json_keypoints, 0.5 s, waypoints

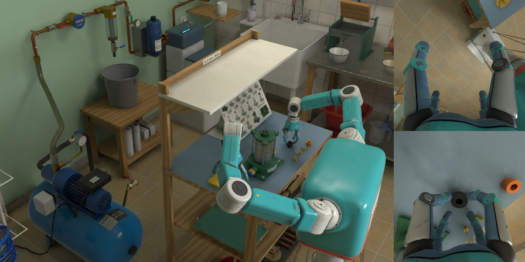R 391 -569 50, 0 0 -100, -92 40 0, 44, tips 0 -28 123, 27 0 123, 0 29 123, -29 0 123. L 417 179 312, 0 0 -100, 0 -100 0, 126, tips 0 73 123, 73 0 123, 0 -73 123, -73 0 123. Base. Camera -156 1532 1486, 39 -74 -55, -88 -47 0
{"right": {"points": [390.5, -569.4, 170.4, 420.1, -582.2, 50.5, 361.8, -556.7, 50.3], "thumb": [0.0, -27.6, 122.7], "index": [27.1, 0.0, 122.9], "middle": [0.0, 29.5, 123.0], "ring": [-28.9, 0.0, 123.2]}, "left": {"points": [416.8, 179.0, 432.0, 416.7, 106.0, 311.9, 416.7, 252.1, 312.0], "thumb": [0.0, 72.7, 123.1], "index": [72.8, 0.0, 123.1], "middle": [0.0, -72.8, 123.1], "ring": [-72.8, 0.0, 123.1]}, "base": [0.0, 0.0, 0.000]}

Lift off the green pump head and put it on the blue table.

{"right": {"points": [407.9, -506.6, 346.1, 447.5, -523.7, 226.3, 369.4, -489.5, 225.9], "thumb": [0.0, -38.8, 122.6], "index": [38.9, 0.0, 122.8], "middle": [0.0, 40.4, 122.9], "ring": [-39.7, 0.0, 122.6]}, "left": {"points": [416.5, 179.1, 432.1, 416.5, 106.1, 312.1, 416.6, 252.2, 312.1]}, "base": [-0.2, 0.0, 0.000]}
